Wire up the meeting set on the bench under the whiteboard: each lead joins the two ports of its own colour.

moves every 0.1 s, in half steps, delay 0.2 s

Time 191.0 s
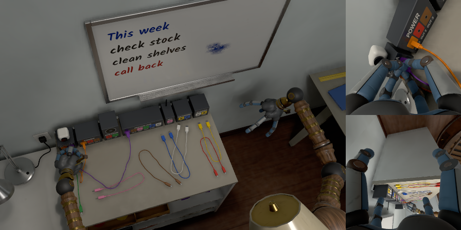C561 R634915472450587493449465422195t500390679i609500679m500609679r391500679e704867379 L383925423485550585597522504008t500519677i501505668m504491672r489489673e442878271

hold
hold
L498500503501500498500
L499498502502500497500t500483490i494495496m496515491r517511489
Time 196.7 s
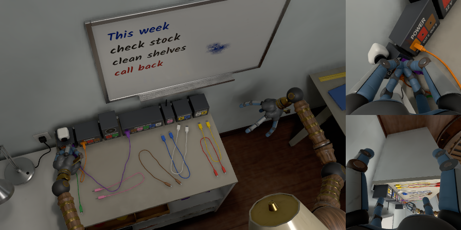C561 R634915472450587493449465422195t500390679i609500679m500609679r391500679e704867378 L383925424491547588599510505004t500512676i509500675m500489675r491500674e443879273

L525472468472500519500t500508503i511500504m500491503r489500504
L525480471469502520500i511499504
L523484474467502519500e474460499
L523488477467500519500m500497501e474458509
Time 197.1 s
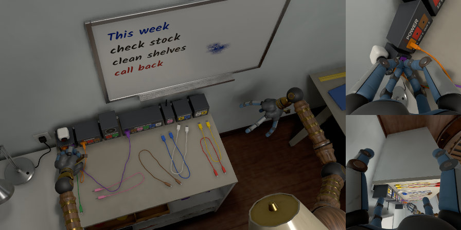C561 R634915472450587493449465422195t500390679i609500679m500609679r391500679e704867378 L387920417483562577597524501018t500519678i517500678m500482678r483500678e438873266

L523492477467500519500t500501500r498500500
L522498479467500516500
L519508484471500514500
L515514489475500512500
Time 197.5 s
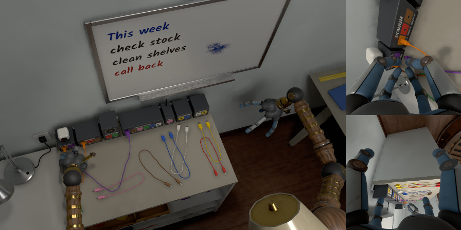C561 R634915472450587493449465422195t500390679i609500679m500609679r391500679e704867378 L391919412473575560593537494022t500521679i521500679m500479678r479500678e433865267

L509510494484500506500
L504504498493500503500
hold
hold
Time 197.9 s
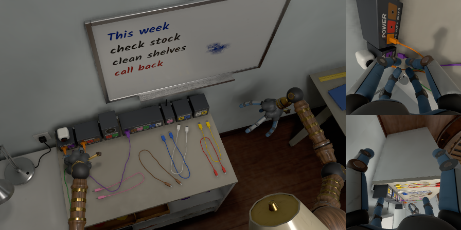C561 R634915472450587493449465422195t500390679i609500679m500609679r391500679e704867378 L393922410469581550590542489022t500521679i521500679m500479678r479500678e432862271

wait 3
L503498500
L502498501
L502498501
hold
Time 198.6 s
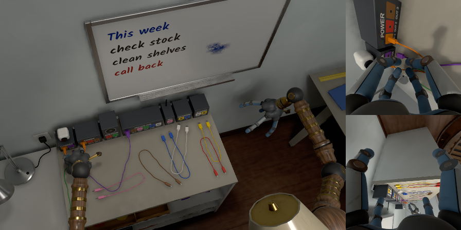C561 R634915472450587493449465422195t500390679i609500679m500609679r391500679e704867378 L393922410469581550590542489022t500521679i521500679m500479678r479500678e432862271

hold
L494518508500502500500e501500520
L487536518e502500533
L490538518498502499500e506506533
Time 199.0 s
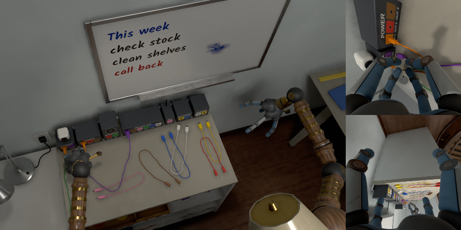C561 R634915472450587493449465422195t500390679i609500679m500609679r391500679e704867378 L393924411469581550590542488022t500521679i521500679m500479678r479500678e432862272

L492532511e509510526
L497524505e507510517
L498516499e505508511
L500508497e504504508
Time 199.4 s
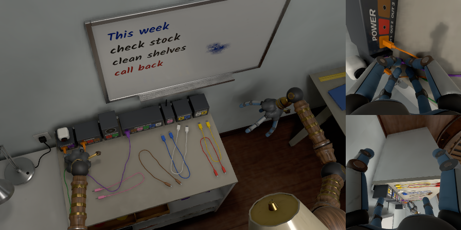C561 R634915472450587493449465422195t500390679i609500679m500609679r391500679e704867378 L391932414470581550590541487022t500520678i521500679m500479678r479500678e433863277

Lt500499501i497500500m500502501r502500501e503502507
L501504498t500497501i495500499m500504500r504500500
L501506498i494500499m500505500
Lt500497501i494500500m500506500r504500500
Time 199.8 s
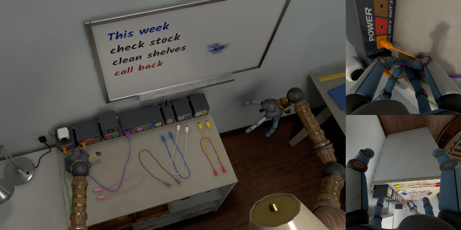C561 R634915472450587493449465422195t500390679i609500679m500609679r391500679e704867378 L391933414470581550590541487017t500517678i519500679m500480679r481500679e433864277

L500504497t500498501m500505500r503500501
L498506499t500498501i495500500m500506500r503500501
Lt500497502i494500500m500506500r504501501
L501506498t500497501i494500499m500506499r504501500
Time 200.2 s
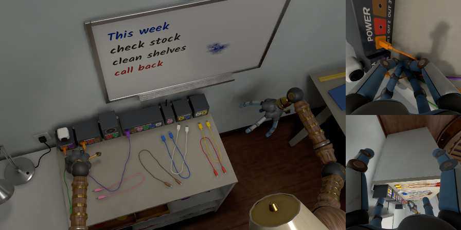C561 R634915472450587493449465422195t500390679i609500679m500609679r391500679e704867378 L391933414470581550590541487005t500511678i513500679m500486679r486499678e433864277

Lt500496500i493500499m500508499r500501500
Lt500495500i490501500m500510500
L498506499t500496500
L500498497t500498499i489501496m500511496r504502498
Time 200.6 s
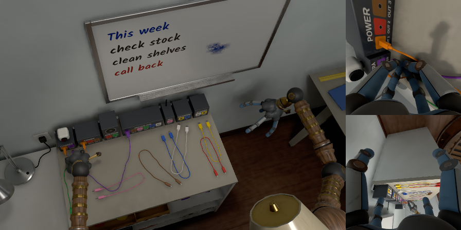C561 R634915472450587493449465422195t500390679i609500679m500609679r391500679e704867378 L391933414470581550590541487000t500508680i512499684m500488684r486497679e434864277

L501490496t500494496i482501491m500517492r512502495
L504478491t500489493i477501488m501523488r517502491
L508468486r517501492
L510466482t500491495i484500492m502516492r512500494e492486487
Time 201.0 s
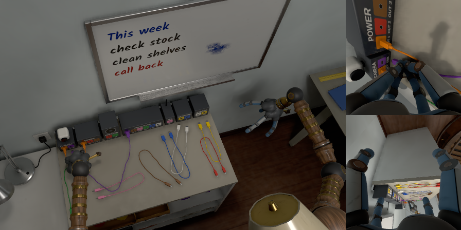C561 R634915472450587493449465422195t500390679i609500679m500609679r391500679e704867378 L391931414470581550590541487000t500509680i510500683m498491683r487500680e433864276

L513466482t500492496i486500493m502514493r510500495e491486484
L511470481e495492487
L509476484r510500495e497494490
L506486492
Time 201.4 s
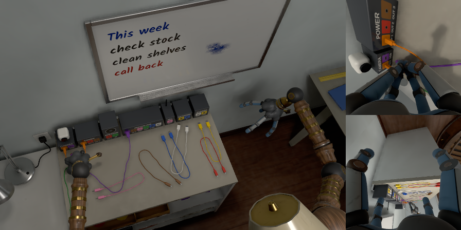C561 R634915472450587493449465422195t500390679i609500679m500609679r391500679e704867378 L393924410470581550590541487000t500509680i510500683m498491683r487500680e432862271

hold
hold
hold
hold
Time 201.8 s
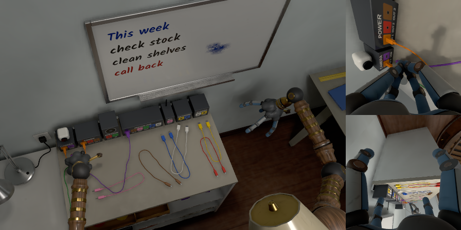C561 R634915472450587493449465422195t500390679i609500679m500609679r391500679e704867378 L394923409470581550590541487000t500509680i510500683m498491683r487500680e431861270

L510486497
L521474498502500501500
L536470501
L547474503e498498506
L556484507e502502511
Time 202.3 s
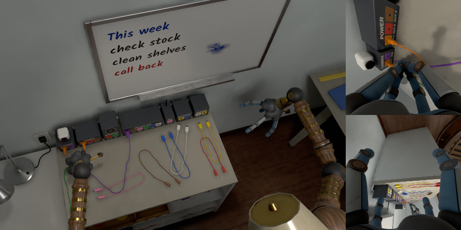C561 R634915472450587493449465422195t500390679i609500679m500609679r391500679e704867378 L397919409470581550590542488000t500509680i510500683m498491683r487500680e431861269

L562496509e506510516
L564504510e509514519
L561508511e511516520
L560516508e512520518
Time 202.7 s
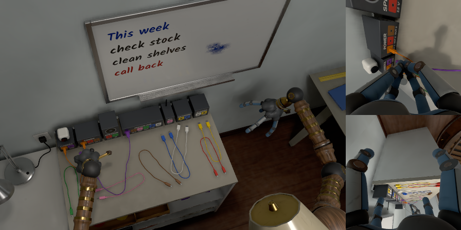C561 R634915472450587493449465422195t500390679i609500679m500609679r391500679e704867378 L411917411470581550590542488000t500509680i510500683m498491683r487500680e432863271

L558524504e514524515
L546536498e517528507
L532546493e519530501
L522546489e518528498
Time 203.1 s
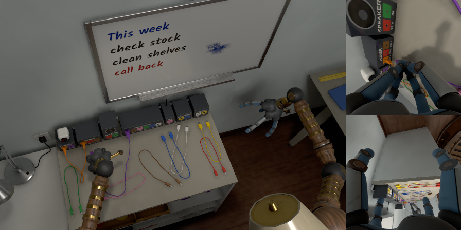C561 R634915472450587493449465422195t500390679i609500679m500609679r391500679e704867378 L423923412469581550590542488000t500509680i510500683m498491683r487500680e435868272

L517540490e514522498
L510530492e510516500
L505518493t500493496e507510500
L502508494t500497497i491500495m502509496r506500496e503504502
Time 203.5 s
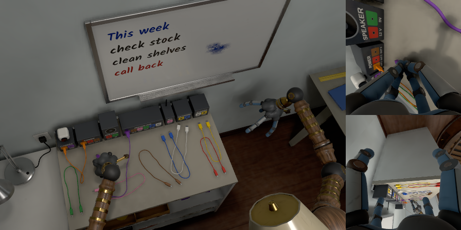C561 R634915472450587493449465422195t500390679i609500679m500609679r391500679e704867378 L427932411470581551590542487000t500509680i510500683m498491683r487500680e439874271

Lt500506498i503500497m502497497r498500498e501500506
Lt500511499i510500496m502490496r492500499
Lt500512500i511500496m501487497r492500500
Lt500511501i509500496m501490497r493500501
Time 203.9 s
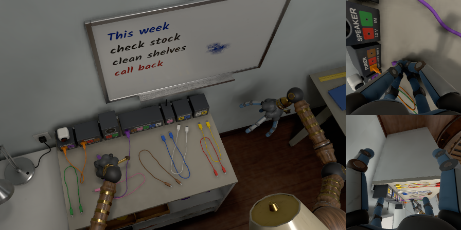C561 R634915472450587493449465422195t500390679i609500679m500609679r391500679e704867378 L427933410469581551590542488004t500512678i512500682m499489681r486500678e439874270

Lt500510502r493500501
Lt500509503r494500502
Lt500509503i501500500r494501502
L501500498t500503502i496500499m500504499r501501500
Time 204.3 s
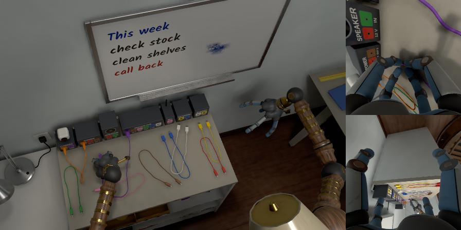C561 R634915472450587493449465422195t500390679i609500679m500609679r391500679e704867378 L427933410469581551590542488020t500519676i521500678m500479678r481499677e439874270

Lt500498500i490500496m500510496r508501497
L501500498t500493497i486500492m500515492r514501493
L498496499i489500494m500511494r512500494
L498494499t500504503i508500504m500492504r493500504
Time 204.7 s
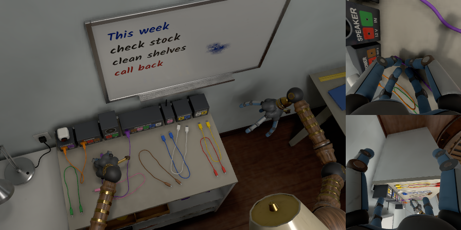C561 R634915472450587493449465422195t500390679i609500679m500609679r391500679e704867378 L428933410470581550590542487010t500517676i513500675m500487675r486500675e439874271

L500492497t500510504i514499505m500486505r487499505
L500484497t500515503i518499504m500482504r482499504
L501476498i513500502m500487502r486500502
L501472498503500502500t500506501i508500501m500492501
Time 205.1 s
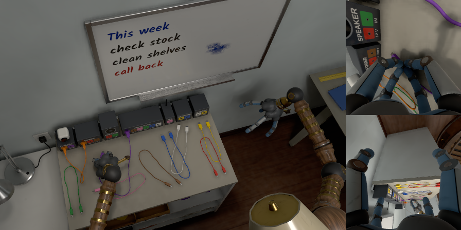C561 R634915472450587493449465422195t500390679i609500679m500609679r391500679e704867378 L427932410470581550590542487023t500522678i520500678m500480678r480500678e439873270

L501470498508498506500t500502501e497498493
L500474497518498510500r499500500
L501482498524500514500
L501488498526500516500
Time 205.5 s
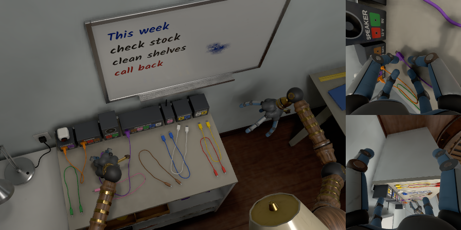C561 R634915472450587493449465422195t500390679i609500679m500609679r391500679e704867378 L427925410466576556588546491041t500531679i530500679m500470679r469500679e439874267

L501488498524500514500
L502490497516500509500
L501496498507500505500
hold
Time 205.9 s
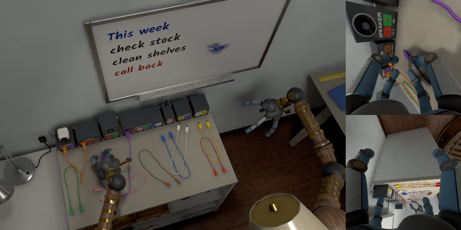C561 R634915472450587493449465422195t500390679i609500679m500609679r391500679e704867378 L427923411459563566584555499042t500531679i531500679m500469679r469500679e445882260

hold
hold
hold
hold
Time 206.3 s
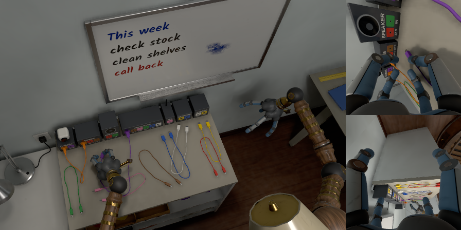C561 R634915472450587493449465422195t500390679i609500679m500609679r391500679e704867378 L427922411459562567583556500042t500531679i531500679m500469679r469500679e446883259

L500498497
hold
L500498497
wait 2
L498494496500514500500e478472490
L492488494500528500500
L489490495500534500500e450430474
L488494496501536498500e447418482
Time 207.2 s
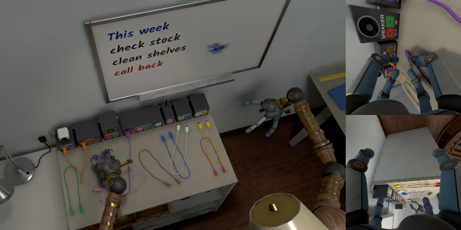C561 R634915472450587493449465422195t500390679i609500679m500609679r391500679e704867378 L427921410463562570582556494042t500531679i531500679m500469679r469500679e442877256

L490496498501536498500e445408491
L488496499501536498500
L490498500500536500500
L490500500498534499500e450378533
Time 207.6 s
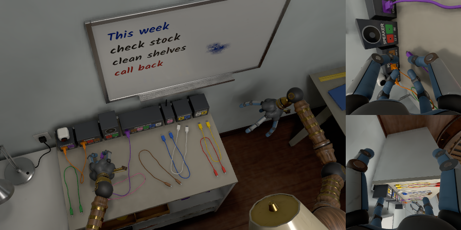C561 R634915472450587493449465422195t500390679i609500679m500609679r391500679e704867378 L425921411483561577578556473042t500531679i531500679m500469679r469500679e430859253

L489502502500528497500
L493506503501524498500
L493506503500520500500e472374578
L492500501e485398575
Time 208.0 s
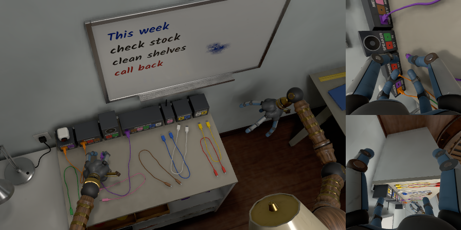C561 R634915472450587493449465422195t500390679i609500679m500609679r391500679e704867378 L424922411502561579570556455042t500531679i531500679m500469679r469500679e421833261

L496496499500504500500e493426559
hold
hold
hold
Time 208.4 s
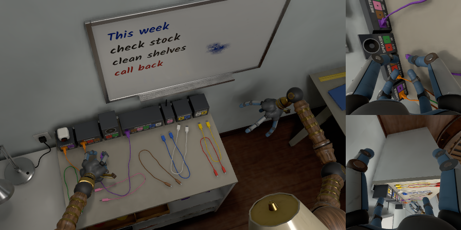C561 R634915472450587493449465422195t500390679i609500679m500609679r391500679e704867378 L422922412507561579567556451042t500531679i531500679m500469679r469500679e419819271

L501498498
hold
hold
hold
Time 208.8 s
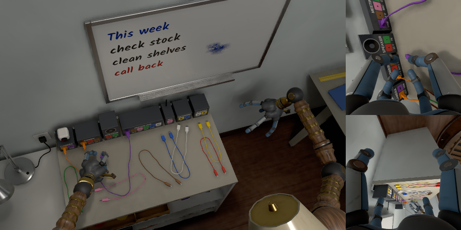C561 R634915472450587493449465422195t500390679i609500679m500609679r391500679e704867378 L422922412508561579567556450042t500531679i531500679m500469679r469500679e419818271

hold
L504498498
hold
hold
L506510519
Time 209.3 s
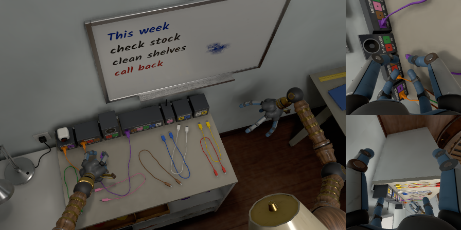C561 R634915472450587493449465422195t500390679i609500679m500609679r391500679e704867378 L422922412508561579566556450042t500531679i531500679m500469679r469500679e419818271

L508524537499500502500
L507530539
L502528528
L502522514
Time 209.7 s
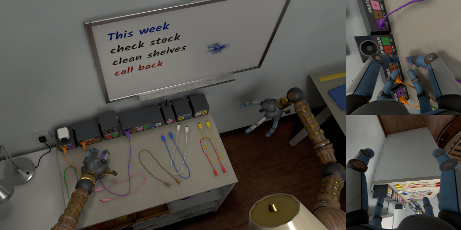C561 R634915472450587493449465422195t500390679i609500679m500609679r391500679e704867378 L423927418507562578566556450042t500531679i531500679m500469679r469500679e420822278

L503518502
hold
L501504498t500498500i497500500m500503500r502501500
L501506498t500496500i492500500m500506500r507501500
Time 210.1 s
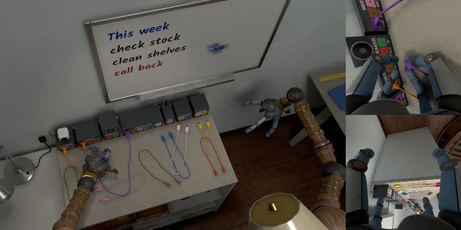C561 R634915472450587494449465422195t500390679i609500679m500609679r391500679e704867378 L424931420507562578566556450040t500529678i531500679m500469679r470499679e421825280

Li493500500r504501501
L504504498t500497501i494500500m500506500r504501501
L504504498t500502501i495500500m500506500r499501500
Lt500499499i495500497m500505497r505502497
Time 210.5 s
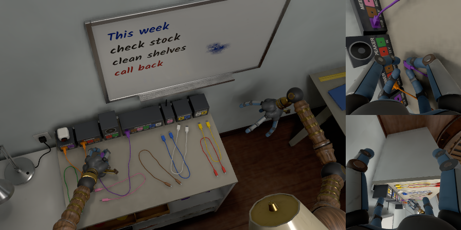C561 R634915472450587493449465422195t500390679i609500679m500609679r391500679e704867378 L423932420507562578566556450028t500523678i523500679m500476679r476498679e421826280

Lt500496497i491500494m500509494r510502494
Lt500493496i488500492m500512492r514502493
Li491500495m500509495r512503494
Lr510505496
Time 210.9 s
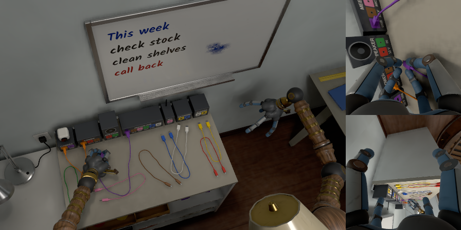C561 R634915472450587493449465422195t500390679i609500679m500609679r391500679e704867378 L424932420507562578566556450016t500522676i513500673m500487673r480496676e421826281

Lt500497499i502500502m500497502r503507499
L501492498t500499500i507499504m501493504r499508501
L501486498r500508500
L503478500
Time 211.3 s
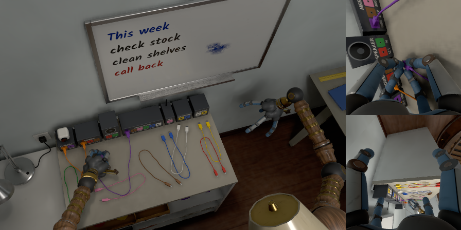C561 R634915472450587493449465422195t500390679i609500679m500609679r391500679e704867378 L423931420507562578566556450019t500523677i515500675m500484675r478498678e421826281

L504472498i501500501
L502470497
L501472498
L503482500
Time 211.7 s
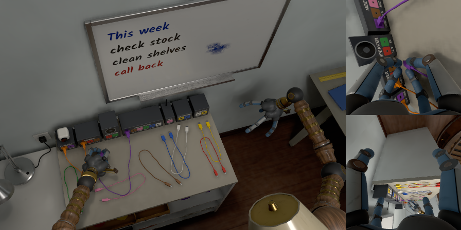C561 R634915472450587493449465422195t500390679i609500679m500609679r391500679e704867378 L423926420507562578566556450022t500524678i517500676m500482676r477499678e420823279

L504492498
hold
hold
hold
L489486495500496500500i499500499m500501499r505503498
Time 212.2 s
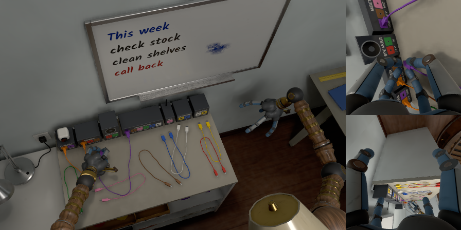C561 R634915472450587493449465422195t500390679i609500679m500609679r391500679e704867378 L424924420507562578566556450022t500524678i517500676m500482676r477499678e420822278

L474474489500490500500
L458476483501484498500t500496498
L448484481503480500500i499500499m500502499r506503497
L436490480503476500500m500501500r505504498
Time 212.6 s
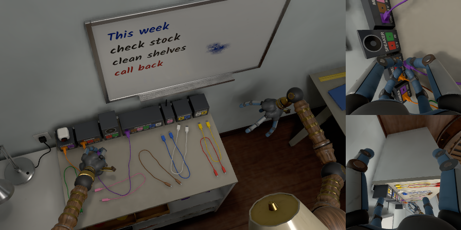C561 R634915472450587493449465422195t500390679i609500679m500609679r391500679e704867378 L416920418500562579571556456021t500524678i516500675m500483675r477499678e420827270

L426494480501474498500r506504497
L426498480501474498500r505504498e516556477
L431502484503474500500t500495498i499500500m500501499r507504497e519558484
L438506488502476501500t500494497i497500499m500503498r508504496e517552493
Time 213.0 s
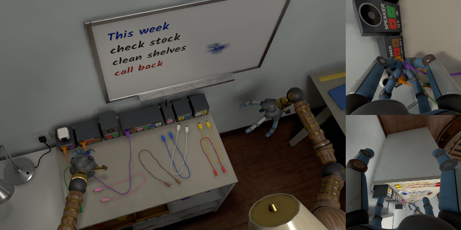C561 R634915472450587493449465422195t500390679i609500679m500609679r391500679e704867378 L401920414488561578578555469020t500524678i516500675m500483675r478499678e423841261

L449510493502480501500t500493496i495500498m500505497r510504495e514544505
L464510499502486501500t500492496i495500497m500505497r511504494e511534512
L478510504502492501500t500491495i494500496m500506497r513505493e509526519
L488508504500496500500t500493497i498500499m500502499r510506495
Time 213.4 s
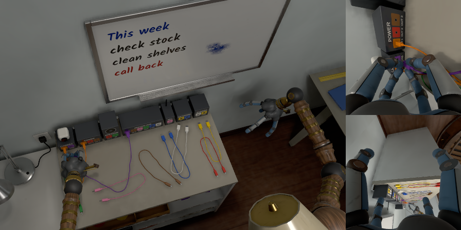C561 R634915472450587493449465422195t500390679i609500679m500609679r391500679e704867378 L389922413477560576581555481015t500522677i512500673m500487673r479498677e426849261

L495504504500496500500t500497498i504499502m501496502r504507498
L499500502i506499503m501494503r502507499
L500498500
hold
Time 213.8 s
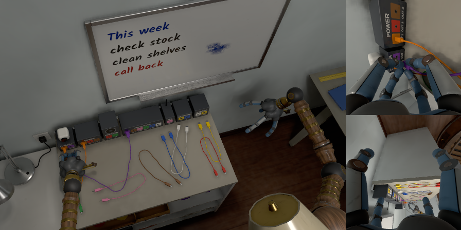C561 R634915472450587493449465422195t500390679i609500679m500609679r391500679e704867378 L387924414475561576582555483018t500523677i514500674m500486674r478498677e427851262

Lt500496499
hold
hold
L497498515
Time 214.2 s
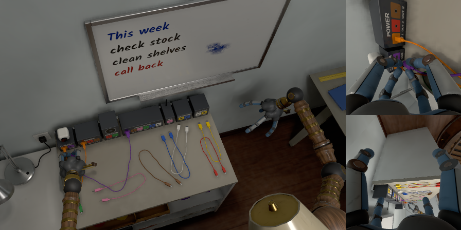C561 R634915472450587493449465422195t500390679i609500679m500609679r391500679e704867378 L387923414475560576582555484020t500523678i516500675m500483675r477499678e427851262

L491498530500500503500
L490498532
L493498527i499500500m500501500r506504498
L495496518t500497498r507501497
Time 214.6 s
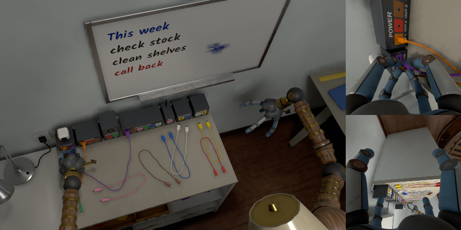C561 R634915472450587493449465422195t500390679i609500679m500609679r391500679e704867378 L385924420474560576581556483020t500523678i516500675m500483675r477499678e427851268

L496496512
L499496509r507501497
L500498507
L499498504
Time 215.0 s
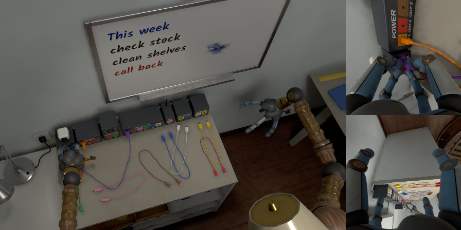C561 R634915472450587493449465422195t500390679i609500679m500609679r391500679e704867378 L384923423474560576581556484019t500523677i515500675m500484675r479497677e427851272

L499498504
L499498504t500495498i498500499m500502499r508503496
L499498504t500494498i496500499m500504499r509503496
L499498504502502501500t500493498i495500498m500505498r511503495
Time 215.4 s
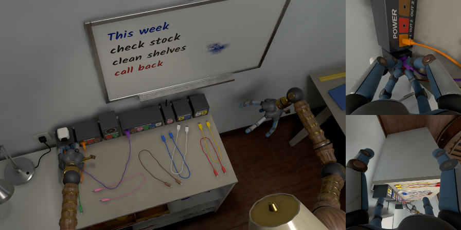C561 R634915472450587493449465422195t500390679i609500679m500609679r391500679e704867378 L383924423474560575581556484018t500523677i515500675m500485674r479497677e427850273

Lt500492496i494500497m500505497r512503494e498492513
Lt500490495i493500496m500506496r514503493
Lt500490495m500506496r515503492
Lm501505498
